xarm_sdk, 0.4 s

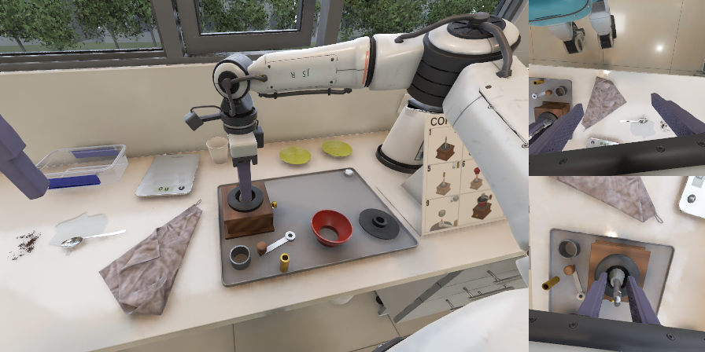R 511 -146 112, 0 0 -100, 98 -22 0, 37. L 381 179 331, 0 0 -100, 0 100 0, 128. Base. Camera 148 -35 467, 70 -31 -64, -41 -91 0
right.set_servo_cartesian([510.8, -145.6, 111.9, -180.0, 0.1, 77.4])
right.set_gripper_position(247)
left.set_servo_cartesian([380.7, 179.0, 331.1, -180.0, 0.0, -180.0])
left.set_gripper_position(850)
base.move(0.0, 0.0, 0.0)

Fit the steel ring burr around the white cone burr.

right.set_servo_cartesian([509.5, -144.4, 192.0, -180.0, 0.1, 77.4])
left.set_servo_cartesian([380.4, 179.1, 331.2, -180.0, 0.0, -180.0])
base.move(-0.1, 0.0, 0.0)
